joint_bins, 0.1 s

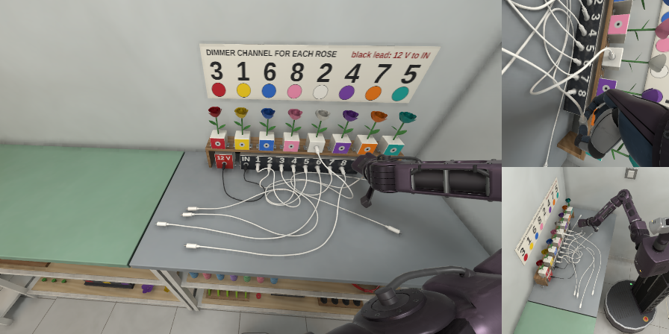R joints 19 105 -51 117 17 -51 44, 376 -548 109, 0 -76 -65, 100 5 -6, 2, tips 14 28 90, 17 48 92, 5 38 53, -8 35 47, -18 35 43. Torso joints 636. Base. Camera 126 -36 542, 67 -29 -68, -39 -92 0

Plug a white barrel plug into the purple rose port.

126 131 130 126 129 143 119 0 128 128 128 128 128 128 128 128 128 127 129 127 128 128 128 128 128 128 128
